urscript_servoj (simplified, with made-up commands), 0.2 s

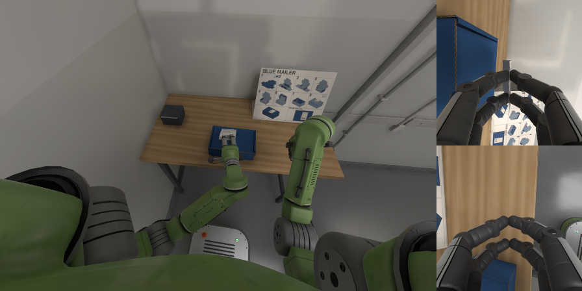R joints 4 -28 73 87 43 -143 -137, 480 -273 1032, 33 -23 -91, -94 -8 -32, 0, tips 18 -7 146, 18 6 146, -18 7 146, -18 -7 146. L joints -50 -31 46 95 -40 -84 -94, 505 30 1032, 94 20 -28, 27 7 96, 0, tips 19 6 147, 18 -5 147, -18 -5 146, -18 7 146. Torso joints 742. Base. Head 8 56. Camera 103 17 1576, 55 7 -83, 14 -99 0
right: servoj([0.0684, -0.4930, 1.2668, 1.5255, 0.7560, -2.4926, -2.3906])
right: rq_move(255)
right: set_thumb([0.018, -0.007, 0.146])
right: set_index([0.018, 0.006, 0.146])
right: set_middle([-0.018, 0.007, 0.146])
right: set_ring([-0.018, -0.007, 0.146])
left: servoj([-0.8707, -0.5374, 0.7982, 1.6631, -0.6962, -1.4643, -1.6451])
left: rq_move(255)
left: set_thumb([0.019, 0.006, 0.147])
left: set_index([0.018, -0.005, 0.147])
left: set_middle([-0.018, -0.005, 0.146])
left: set_ring([-0.018, 0.007, 0.146])
set_torso([0.742])
set_base([0.000, 0.000, 0.0000])
set_head([0.1409, 0.9765])

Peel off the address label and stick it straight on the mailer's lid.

right: servoj([0.0786, -0.4947, 1.2650, 1.5298, 0.7600, -2.4907, -2.3974])
right: set_thumb([0.018, -0.005, 0.145])
right: set_index([0.018, 0.002, 0.144])
right: set_middle([-0.018, 0.004, 0.145])
right: set_ring([-0.018, -0.004, 0.145])
left: servoj([-0.8794, -0.5317, 0.7983, 1.6589, -0.6979, -1.4723, -1.6414])
left: set_thumb([0.019, -0.006, 0.141])
left: set_index([0.017, 0.011, 0.138])
left: set_middle([-0.019, 0.011, 0.138])
left: set_ring([-0.019, -0.008, 0.139])
set_base([0.000, 0.001, 0.0001])
